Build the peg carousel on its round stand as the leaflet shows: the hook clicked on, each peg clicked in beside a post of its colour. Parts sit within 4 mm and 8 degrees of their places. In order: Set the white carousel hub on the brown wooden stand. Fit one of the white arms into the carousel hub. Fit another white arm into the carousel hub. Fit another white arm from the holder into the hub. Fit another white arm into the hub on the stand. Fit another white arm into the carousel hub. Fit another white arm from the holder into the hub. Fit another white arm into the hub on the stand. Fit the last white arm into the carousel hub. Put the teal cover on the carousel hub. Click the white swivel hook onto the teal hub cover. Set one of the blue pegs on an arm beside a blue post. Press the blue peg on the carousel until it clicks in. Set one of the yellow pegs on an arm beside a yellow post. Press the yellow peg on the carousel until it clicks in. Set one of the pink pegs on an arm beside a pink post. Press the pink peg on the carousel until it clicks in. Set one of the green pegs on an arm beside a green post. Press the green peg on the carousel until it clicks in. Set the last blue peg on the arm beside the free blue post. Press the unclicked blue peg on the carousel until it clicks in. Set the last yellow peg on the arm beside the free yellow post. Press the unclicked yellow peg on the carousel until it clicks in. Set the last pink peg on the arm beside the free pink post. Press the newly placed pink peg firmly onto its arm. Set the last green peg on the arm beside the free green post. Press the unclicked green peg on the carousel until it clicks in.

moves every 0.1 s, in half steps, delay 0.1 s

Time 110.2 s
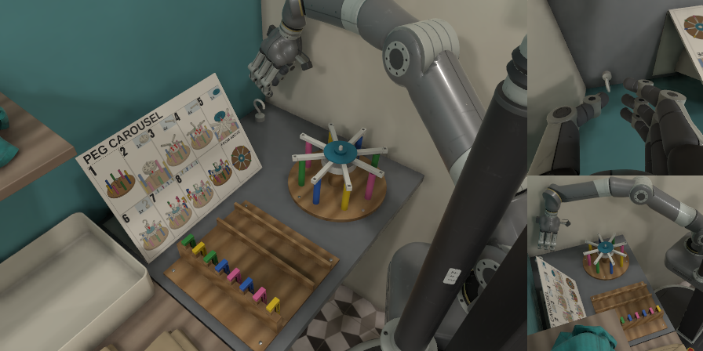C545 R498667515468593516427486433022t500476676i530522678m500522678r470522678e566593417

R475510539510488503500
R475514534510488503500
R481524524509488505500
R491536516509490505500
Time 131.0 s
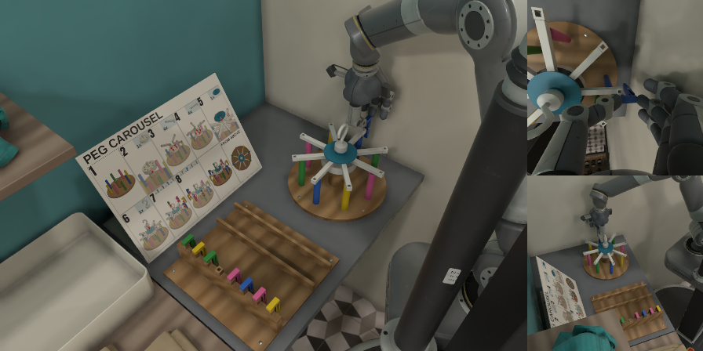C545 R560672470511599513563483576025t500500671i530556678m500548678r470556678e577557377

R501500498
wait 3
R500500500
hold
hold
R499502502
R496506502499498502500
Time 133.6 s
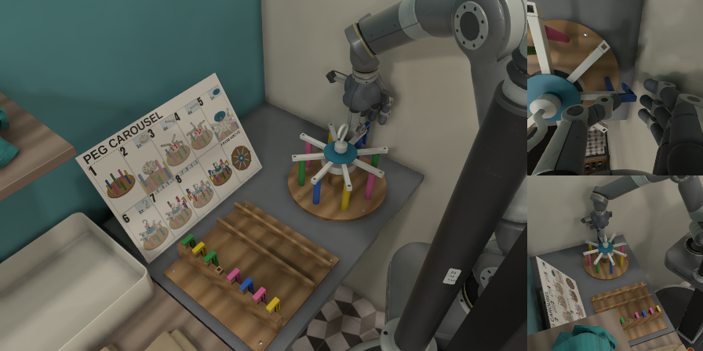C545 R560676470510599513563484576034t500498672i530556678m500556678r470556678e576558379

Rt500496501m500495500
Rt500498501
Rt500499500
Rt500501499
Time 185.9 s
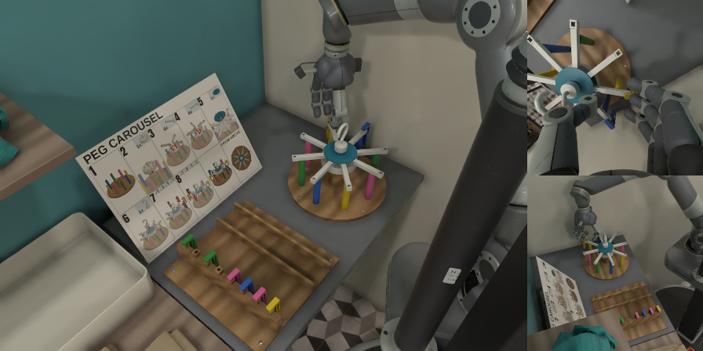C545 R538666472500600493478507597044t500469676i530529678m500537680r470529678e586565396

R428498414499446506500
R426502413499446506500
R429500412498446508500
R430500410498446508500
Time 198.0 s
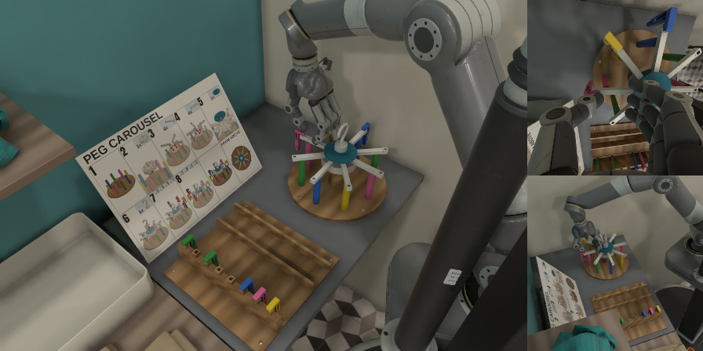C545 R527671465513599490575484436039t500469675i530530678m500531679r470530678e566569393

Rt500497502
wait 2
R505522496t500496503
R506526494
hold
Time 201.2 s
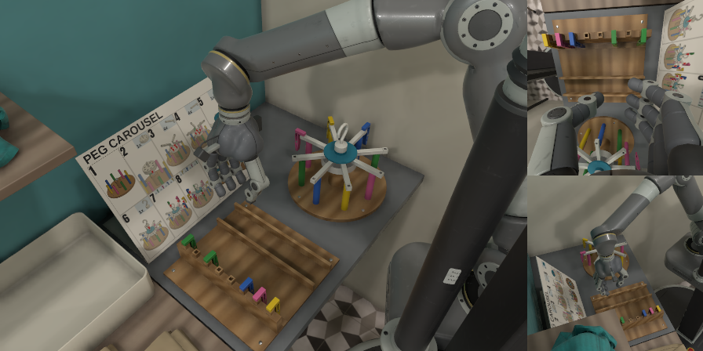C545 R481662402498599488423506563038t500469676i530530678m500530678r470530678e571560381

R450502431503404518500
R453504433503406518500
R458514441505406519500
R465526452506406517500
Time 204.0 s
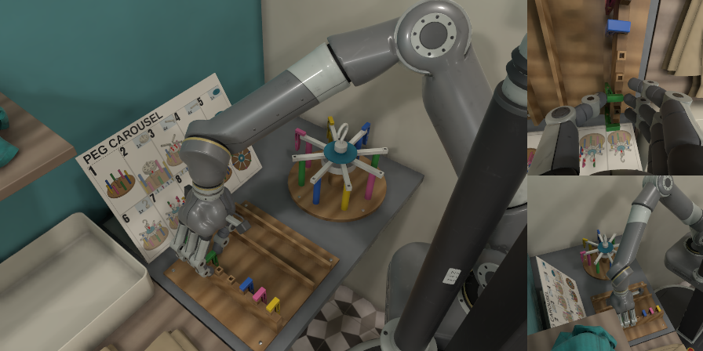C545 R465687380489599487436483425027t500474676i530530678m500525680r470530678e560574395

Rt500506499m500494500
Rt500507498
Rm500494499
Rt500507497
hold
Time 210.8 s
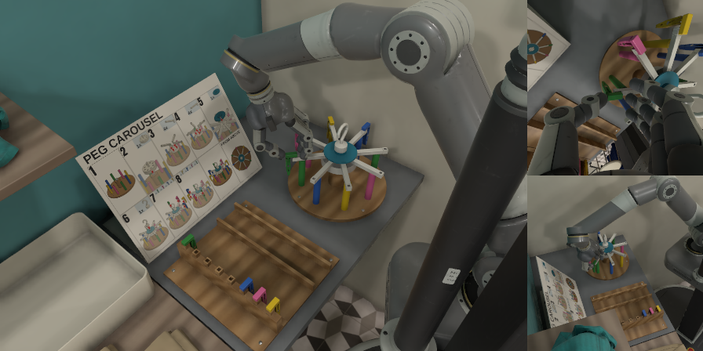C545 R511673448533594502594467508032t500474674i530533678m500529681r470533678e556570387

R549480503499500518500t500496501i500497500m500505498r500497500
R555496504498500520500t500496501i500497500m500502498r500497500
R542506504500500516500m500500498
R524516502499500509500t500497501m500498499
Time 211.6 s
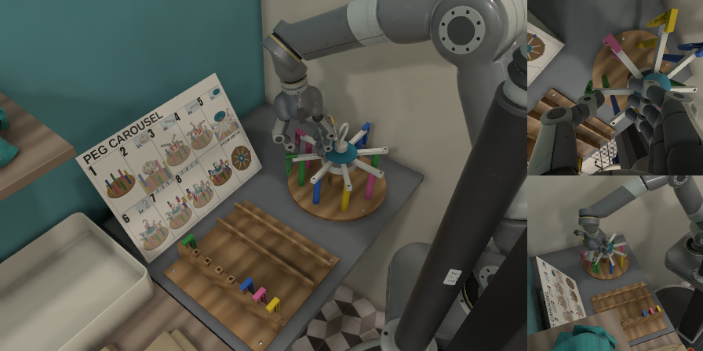C545 R522671449517599502598483508039t500470675i530531678m500532679r470531678e571561382

R509526501t500497502
Rt500496502
hold
Rt500495503
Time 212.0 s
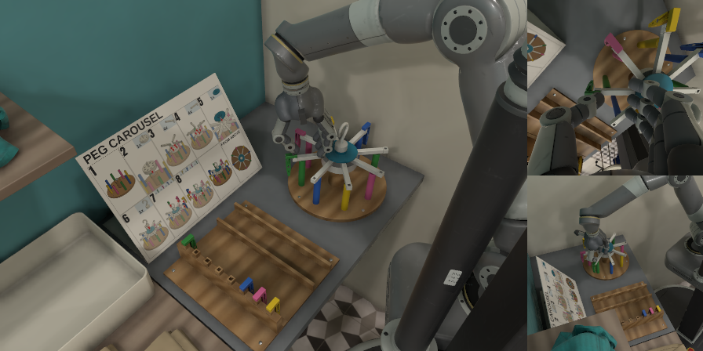C545 R522672449515599502598484508039t500470674i530531678m500532679r470531678e571561383

hold
Rt500494503
Rt500494503
R507520500t500495502m500499499
R507504500t500501501i500498500m500497499r500498500
R505484499498496492500t500507499i500495499m500494499r500495499
R501458491494474494500t500514496i500493498m500492498r500493498
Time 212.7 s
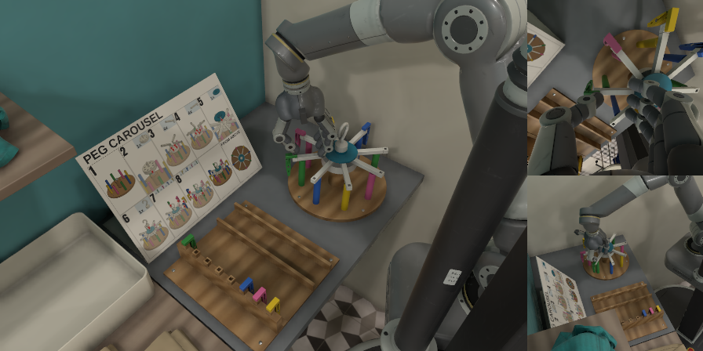C545 R522671449516599501598484508039t500468675i530530678m500530678r470530678e571561382

R493442477491448499500t500499500i500501500m500501500r500501500
R480460451486426504500t500494502i500503501r500503501
R468486428483412506500
R465498417483406506500
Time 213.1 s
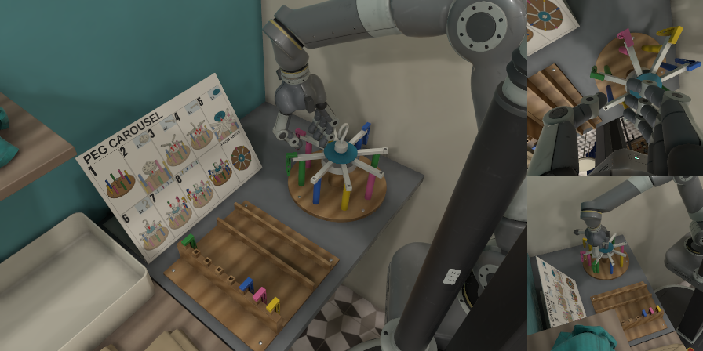C545 R520662443516599501589486544032t500472675i530528678m500528677r470528677e575558378

R465500413483404506500
R464500412483406509500
R462500415485406510500
R464498414487406511500
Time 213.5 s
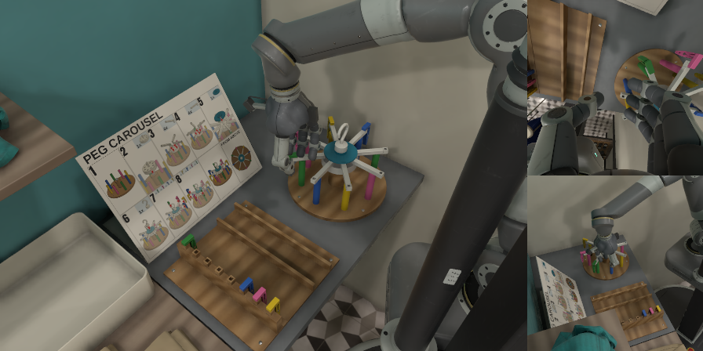C545 R512662424511599498537498593037t500469676i530529678m500529678r470529678e578555372

R464500414488406512500
R464500414489406510500
R464500414491406511500
R464500414492406514500
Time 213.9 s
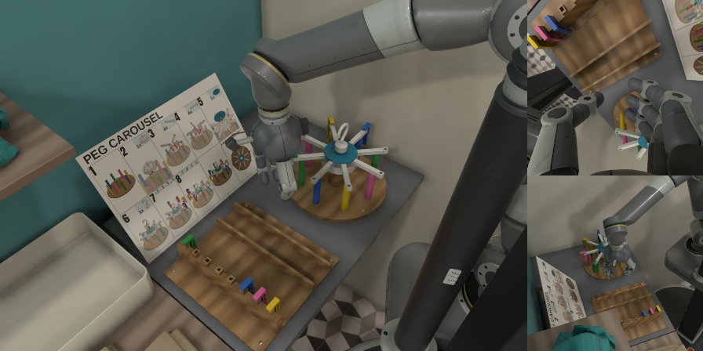C545 R504662405505600496466506594037t500468676i530529678m500529678r470529678e580553367

R464500414492406514500
R464500414495406513500
R463500416496406514500
R464500414497406517500
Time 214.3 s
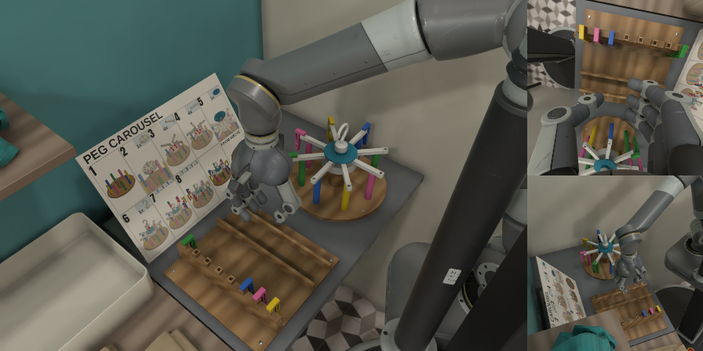C545 R495662386500600493412503547038t500468676i530529678m500529678r470529678e581552363

R465502417497406517500
R469512426500404516500
R474526438502406517500
R484546460503412518500
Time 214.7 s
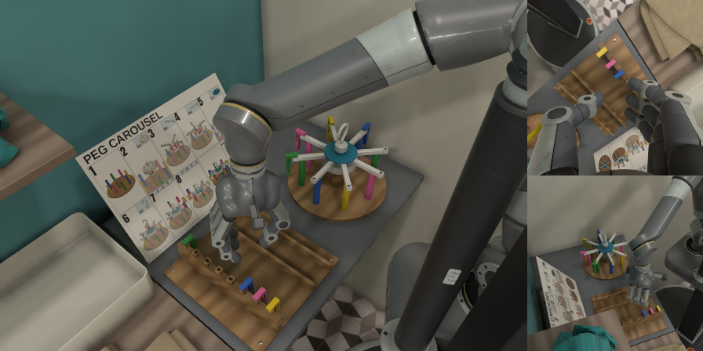C545 R488663368495599490403492475038t500468676i530529678m500529678r470529678e580552363

R494562483502420517500e489516547
R499558497500446512500e486516548
R500544500500476507500e489512531
R501522498501492503500
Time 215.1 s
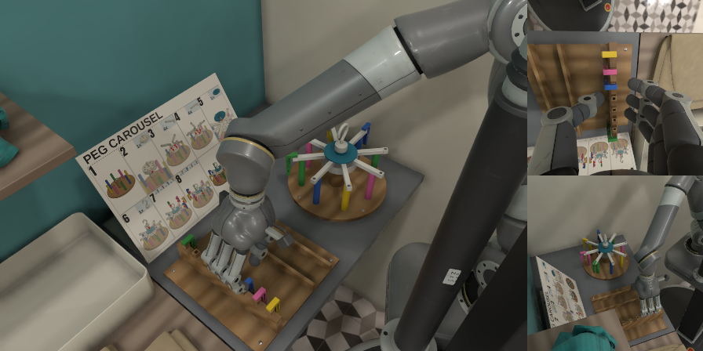C545 R485675363490599487434484427038t500468676i530529678m500529678r470529678e576555371

hold
R501500503
hold
R500502500
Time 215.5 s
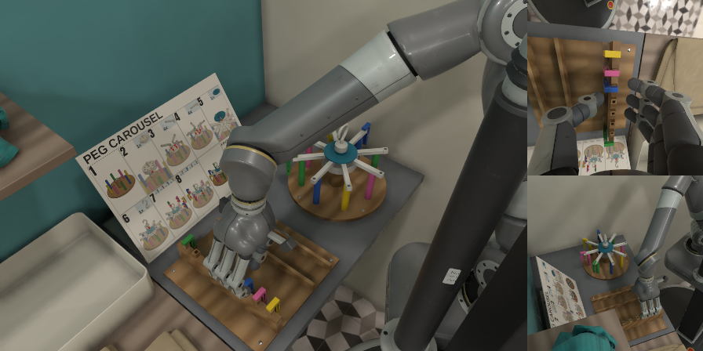C545 R485678362489599487437483425038t500468676i530529678m500529678r470529678e576556373

R500516500
R500530500
R502534501
R502530501
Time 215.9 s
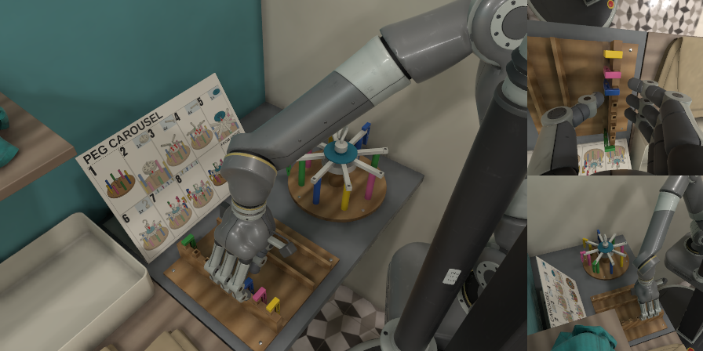C545 R485682363489599487436483425038t500468676i530529678m500529678r470529678e574557375

R503524499
R500518500502500501500
R500510500
hold
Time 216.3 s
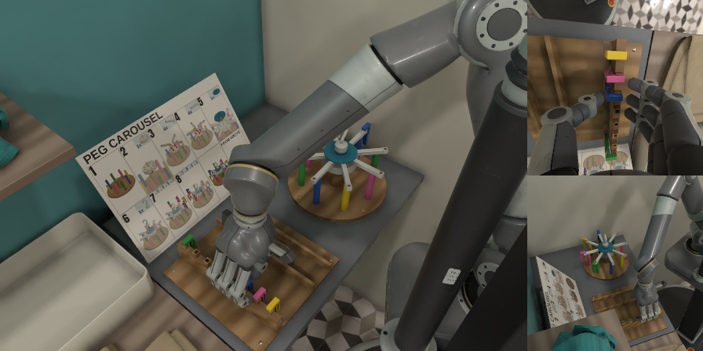C545 R485687363489599487436483425038t500468676i530529678m500529678r470529678e571559377

hold
Rt500507500m500496501
hold
Rm500496501
Rm500496501
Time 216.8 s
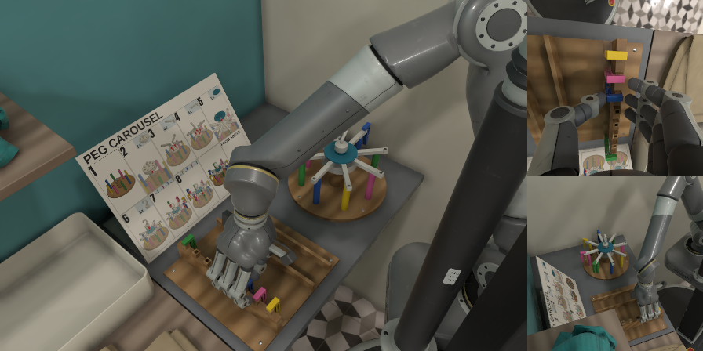C545 R485687363489599487437483425030t500473676i530529678m500526679r470529678e571559377

Rt500504500m500496501
Rt500505499m500496501
Rt500506499m500496501
Rt500506498
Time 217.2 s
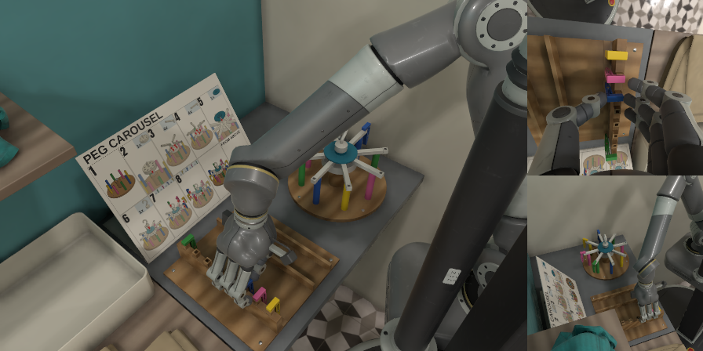C545 R485687363489599487436483425027t500475676i530529678m500525680r470529678e571559377

Rt500507497m500495500
Rm500494500
hold
hold
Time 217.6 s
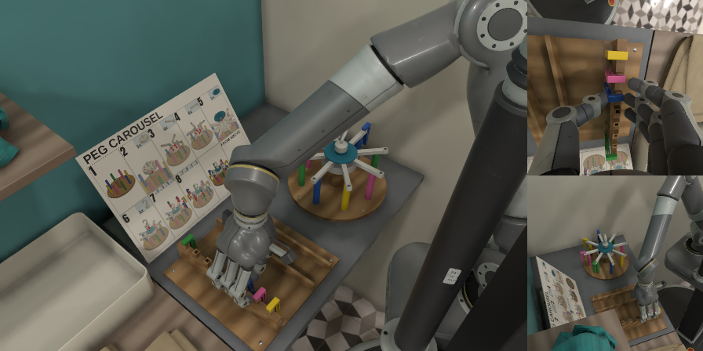C545 R486687363489599487436483425026t500476676i530529678m500525682r470529678e571559377

R498480499
R498456499500502500500
R501428498500518496500
R502408501501540491500
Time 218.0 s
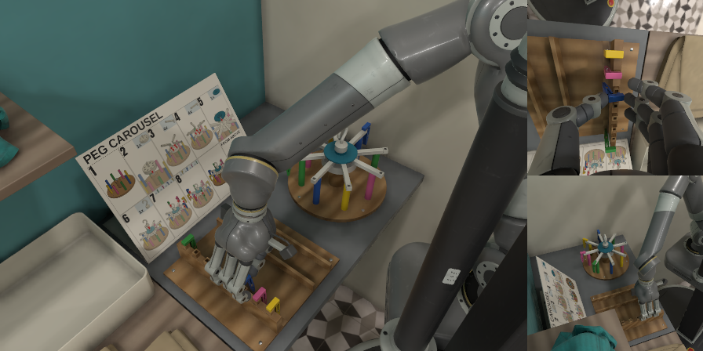C545 R485681363489599488435484426026t500477675i530529678m500526683r470529678e574557375

R504402505501566487500
R506408513503586483500
R514422527503596483500
R522436541505598484500
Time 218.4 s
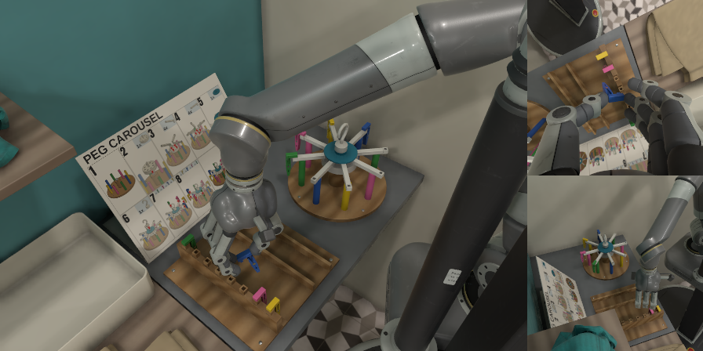C545 R487660365494600494405492470026t500477675i530529678m500526683r470529678e580551361

R532454556508598486500
R540470570510600487500
R548486581512598491500
R552496590513596494500
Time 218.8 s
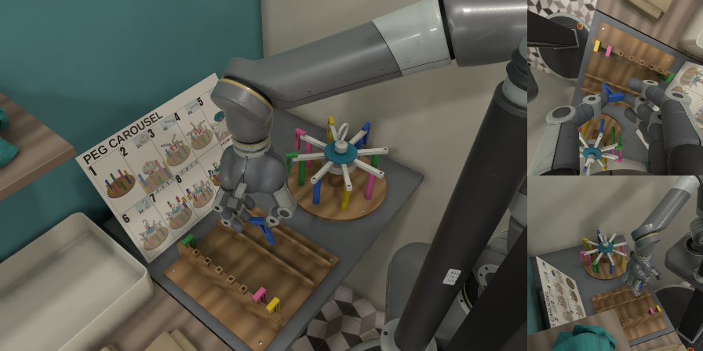C545 R494651378501600501410501544026t500477675i530529678m500526683r470529678e584550355

R555500592515596495500
R556500595518596497500
R556500595520596498500
R557500593521596500500
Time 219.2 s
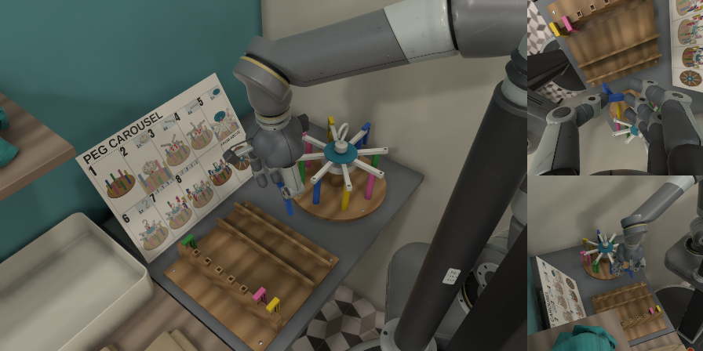C545 R507651399508599510463494593026t500477675i530529678m500526683r470529678e586549354

R554502594523596504500
R553504591525594505500
R547512578525588505500
R536526561524578507500
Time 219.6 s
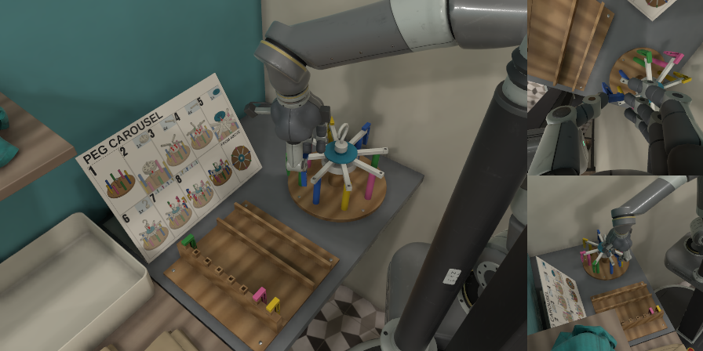C545 R519651419515597517535478591026t500477675i530529678m500526683r470529678e586549357

R519542532518552506500
R504552509508524502500
R498556499504508500500
R500556500
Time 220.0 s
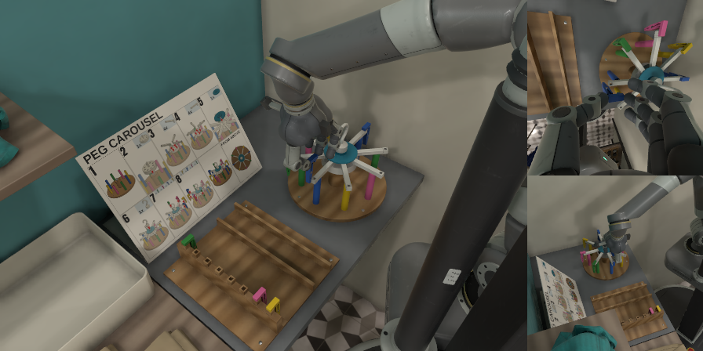C545 R522661425519596521563472572026t500477675i530529678m500526683r470529678e584551362

R501550498
R501542498
R498524499
hold
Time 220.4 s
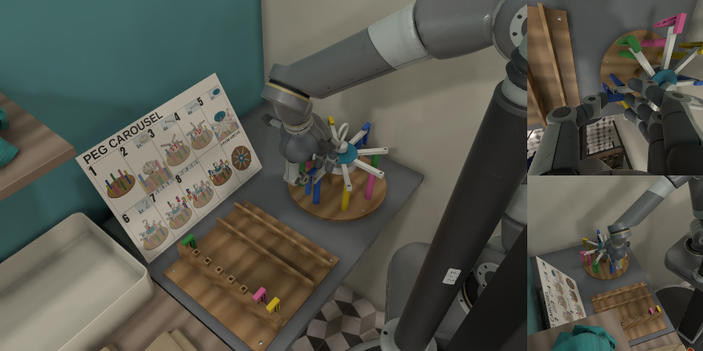C545 R523671425519596522563471572026t500477675i530529678m500526683r470529678e581552366

hold
hold
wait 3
R501502498501498498500
R502506497502494497500
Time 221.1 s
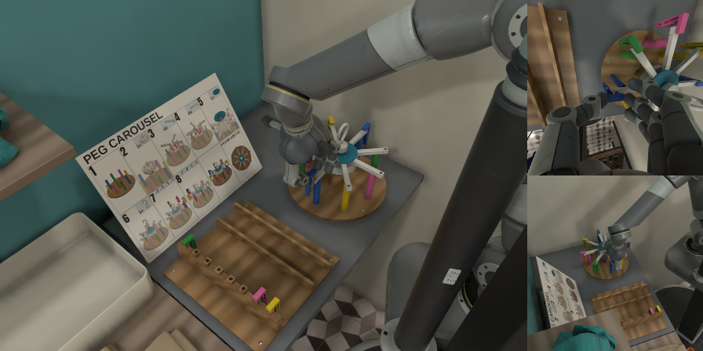C545 R522671425519596522563471572026t500477675i530529678m500526683r470529678e581553367

R502510497503492495500
R503510499
R502508501
R502506501
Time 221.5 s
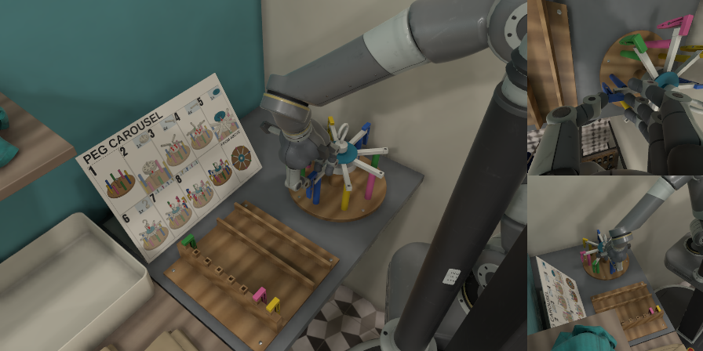C545 R523673425521595524559468574026t500477675i530529678m500526683r470529678e580553367

R503506499
R501506498
R500506500
R496506502502502501500
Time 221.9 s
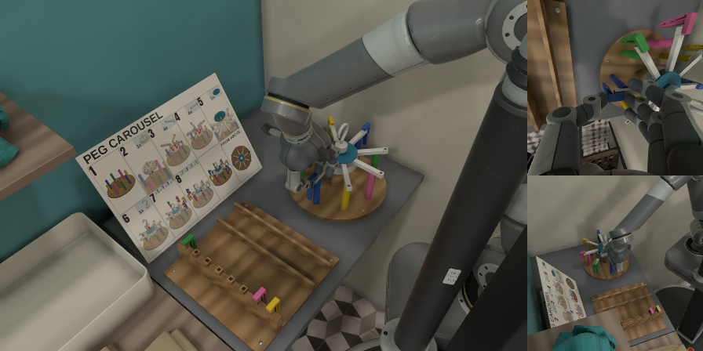C545 R523675425521595524559468574026t500477675i530529678m500526683r470529678e579553368

R496506502500504500500
hold
hold
hold
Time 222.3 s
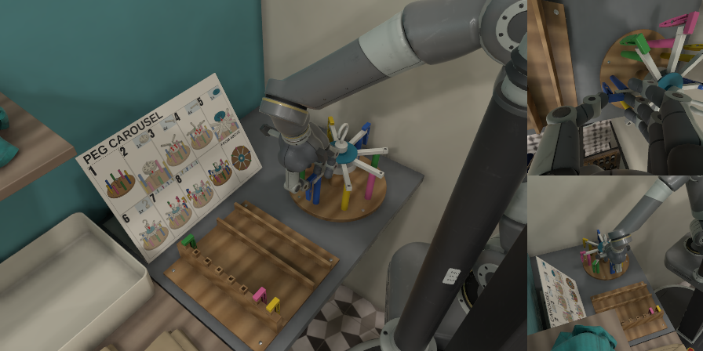C545 R523676425521595524561468573026t500477675i530529678m500526683r470529678e578554369

R500498500t500499501m500496499
Rt500499500m500499500
Ri500501500m500501500r500501500
R500496500t500498499i500503500m500503500r500503500
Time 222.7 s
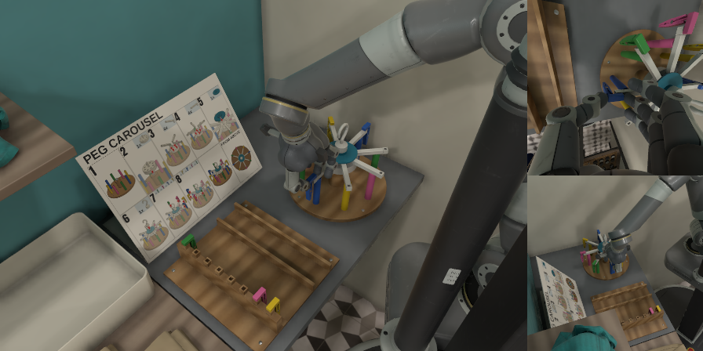C545 R523676425521595524561468573028t500475676i530529678m500526683r470529678e578554369

R500486500t500497499i500505500m500504499r500505500
R500476500t500494500i500506500m500506498r500506500
R500470500t500494501i500502500m500508497r500502500
R500472500i500498500m500504497r500498500
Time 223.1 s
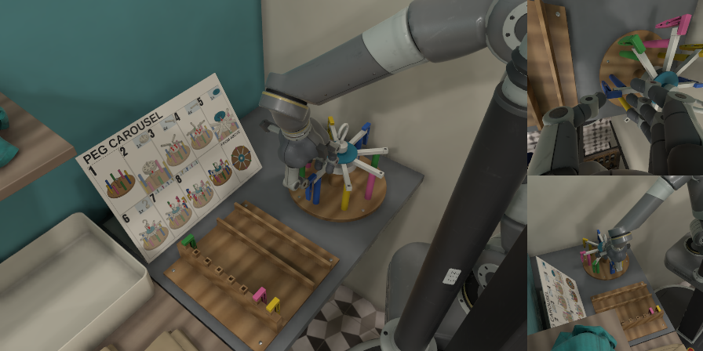C545 R522672425521595524561468573036t500471675i530535678m500531681r470534678e579553367

R502484501i500496500m500500498r500496500
Rt500498500m500498499
R500500500m500498499
Rm500498499
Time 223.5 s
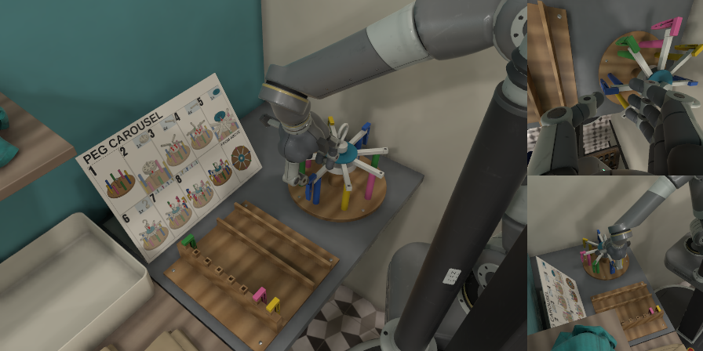C545 R523669425521595524561468573041t500468676i530531678m500533679r470531678e581552366

R502500501t500504500i500496500m500494499r500496500
R506500506495500504500t500512500i500488500m500488500r500488500
R510500511493500508500i500488500m500488500r500488500
R511500513490500508500t500503499i500498499m500499499r500498499
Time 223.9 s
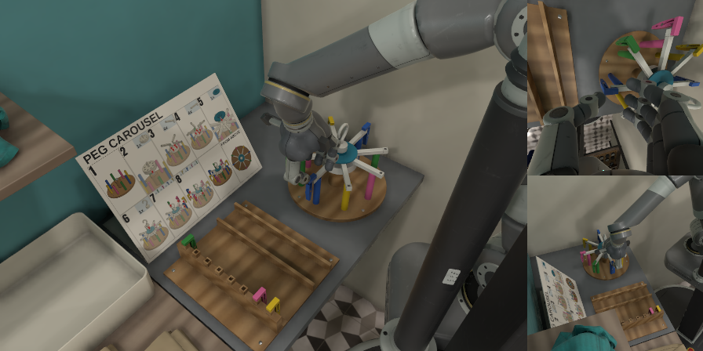C545 R523669426519596522561471574027t500474676i530524678m500524678r470524678e581552366

R511500513490500508500t500513496i500493498m500493498r500493498
R511500513489500510500t500503500i500498500m500498500r500498500
R511500513489500510500t500513495i500491498m500491498r500492498
R511500513489500510500t500521490i500487496m500487496r500488496
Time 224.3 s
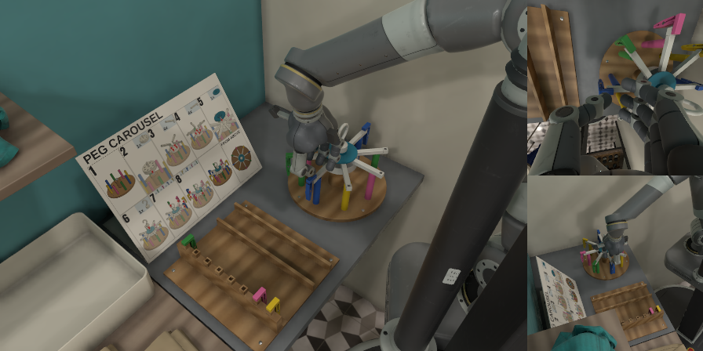C545 R525669429513598515563481575013t500482674i530518677m500519677r470518677e584552366

R511500513490500508500t500500501i500500501m500500501r500500501
R508502510492500507500t500503500i500498500m500499500r500498500
R506508506t500488506i500507503m500505502r500506503
R502510504498500503500t500490504
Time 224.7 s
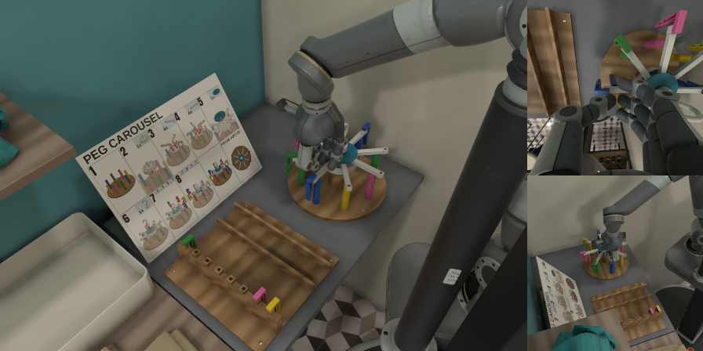C545 R527670431507599508564490576001t500490672i530513676m500514676r470513676e586552368

R502510504498502503500
R504514505
R506520506
R506520506
